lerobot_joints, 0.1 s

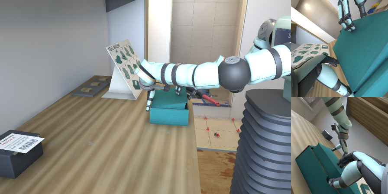R joints 25 13 -40 123 15 -90 62, 455 -12 90, 40 12 -91, 87 26 42, 43, tips 13 12 105, 18 68 106, 4 68 105. L joints 74 26 -59 48 127 -71 -52, 604 34 61, 11 -9 -99, 2 100 -9, 81, tips 13 9 104, 18 -88 105, 3 -88 105. Torso joints 275. Base. Camera 525 897 416, 10 -93 -35, -99 -11 0
{"right_j1.pos": 24.7, "right_j2.pos": 13.4, "right_j3.pos": -39.6, "right_j4.pos": 122.7, "right_j5.pos": 15.2, "right_j6.pos": -90.0, "right_j7.pos": 62.4, "right_grip.pos": 54, "right_thumb_x.pos": 13.0, "right_thumb_y.pos": 11.9, "right_thumb_z.pos": 104.7, "right_index_x.pos": 17.7, "right_index_y.pos": 67.6, "right_index_z.pos": 105.5, "right_middle_x.pos": 3.5, "right_middle_y.pos": 68.3, "right_middle_z.pos": 105.5, "left_j1.pos": 73.6, "left_j2.pos": 26.0, "left_j3.pos": -58.8, "left_j4.pos": 47.8, "left_j5.pos": 126.6, "left_j6.pos": -71.5, "left_j7.pos": -51.6, "left_grip.pos": 100, "left_thumb_x.pos": 12.8, "left_thumb_y.pos": 8.6, "left_thumb_z.pos": 103.8, "left_index_x.pos": 18.2, "left_index_y.pos": -87.8, "left_index_z.pos": 104.7, "left_middle_x.pos": 3.5, "left_middle_y.pos": -87.8, "left_middle_z.pos": 104.9, "t1.pos": 274.7, "forward.pos": 0.0, "left.pos": 0.0, "turn_left.pos": 0.0}

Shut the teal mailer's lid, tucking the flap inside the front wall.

{"right_j1.pos": 27.3, "right_j2.pos": 11.6, "right_j3.pos": -38.0, "right_j4.pos": 120.9, "right_j5.pos": 25.6, "right_j6.pos": -100.4, "right_j7.pos": 64.7, "right_grip.pos": 53, "right_thumb_x.pos": 12.8, "right_thumb_y.pos": 11.0, "right_thumb_z.pos": 104.6, "right_index_x.pos": 18.0, "right_index_y.pos": 67.2, "right_index_z.pos": 105.5, "right_middle_x.pos": 3.6, "right_middle_y.pos": 67.3, "right_middle_z.pos": 105.4, "left_j1.pos": 73.5, "left_j2.pos": 26.0, "left_j3.pos": -58.9, "left_j4.pos": 47.7, "left_j5.pos": 126.6, "left_j6.pos": -71.4, "left_j7.pos": -51.7, "left_grip.pos": 100, "left_thumb_x.pos": 12.7, "left_thumb_y.pos": 8.7, "left_thumb_z.pos": 103.9, "left_index_x.pos": 18.2, "left_index_y.pos": -87.5, "left_index_z.pos": 105.0, "left_middle_x.pos": 3.5, "left_middle_y.pos": -87.4, "left_middle_z.pos": 104.9, "t1.pos": 275.3, "forward.pos": 0.0, "left.pos": 0.1, "turn_left.pos": 0.0}
